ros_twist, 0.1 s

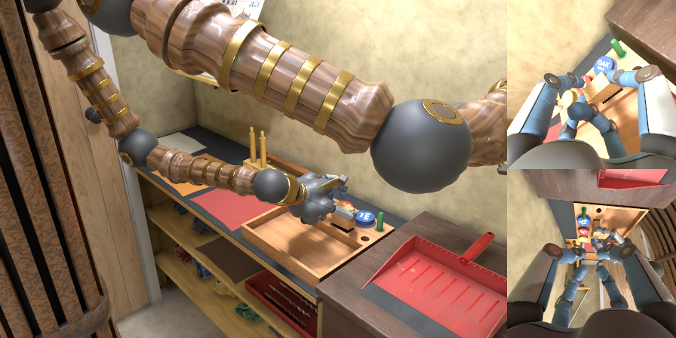R 643 -412 1089, -7 64 -76, -76 46 46, 35, tips 0 -28 179, 28 0 179, 0 27 179, -27 0 179. L 593 -223 908, 83 1 -56, 1 -100 -1, 55, tips 0 51 178, 32 0 179, -1 -23 184, 26 0 114. Base. Camera -171 -857 1531, 54 71 -46, 78 -63 -5

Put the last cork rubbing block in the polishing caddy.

right_twist: {linear: {x: 0.000, y: 0.000, z: 0.000}, angular: {x: 0.00, y: 0.00, z: 0.00}}
right_gripper: {position: 0.035}
right_thumb: {thumb_x: 0.000, thumb_y: 0.000, thumb_z: 0.000}
right_index: {index_x: 0.000, index_y: 0.000, index_z: 0.000}
right_middle: {middle_x: 0.000, middle_y: 0.000, middle_z: 0.000}
right_ring: {ring_x: 0.000, ring_y: 0.000, ring_z: 0.000}
left_twist: {linear: {x: 0.000, y: 0.000, z: 0.000}, angular: {x: 0.05, y: 0.01, z: 0.00}}
left_gripper: {position: 0.040}
left_thumb: {thumb_x: 0.000, thumb_y: 0.000, thumb_z: 0.000}
left_index: {index_x: 0.000, index_y: 0.000, index_z: 0.000}
left_middle: {middle_x: 0.000, middle_y: 0.000, middle_z: 0.000}
left_ring: {ring_x: 0.000, ring_y: 0.000, ring_z: 0.000}
cmd_vel: {linear: {x: 0.000, y: 0.000}, angular: {z: 0.00}}
